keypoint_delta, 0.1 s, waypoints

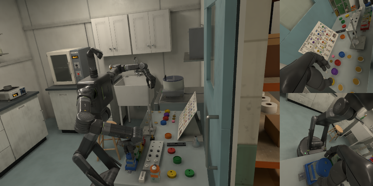R -145 775 1068, 0 100 0, -51 0 86, 64, tips 15 7 124, 24 86 126, 7 86 125, -10 40 66, -21 39 59. L 47 564 1828, 0 100 0, -60 0 80, 27, tips 15 -26 125, 24 -67 125, 6 -68 125, -10 -40 66, -21 -39 60. Base. Camera 867, -3 32 95, 99 10 0

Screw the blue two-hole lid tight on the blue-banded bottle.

R500500500494500508505500492t500505500i500496500m500495501r500500500l500500499 L500500500497500504503500497t500500500m500500500r500500500l499500499 B500500500
